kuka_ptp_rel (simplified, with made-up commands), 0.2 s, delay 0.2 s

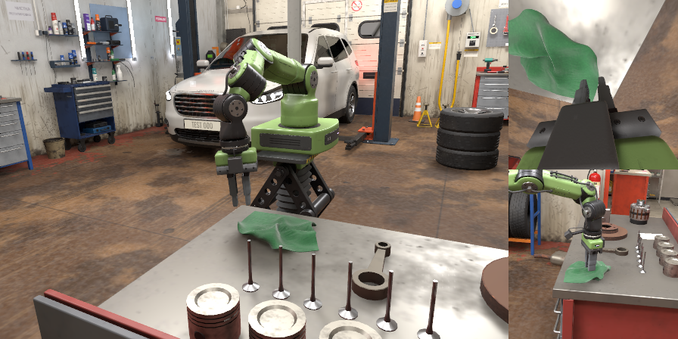R joints 97 72 43 54 54 44 -60, 75 -526 72, 9 0 -100, -90 -43 -8, 20. Torso joints 327. Camera 518 -1287 410, -45 85 -29, 89 46 -3

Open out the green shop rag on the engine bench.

PTP_REL {A1 1.79, A2 -0.50, A3 2.47, A4 9.55, A5 0.81, A6 -7.53, A7 5.04}
GRIP(7.0)
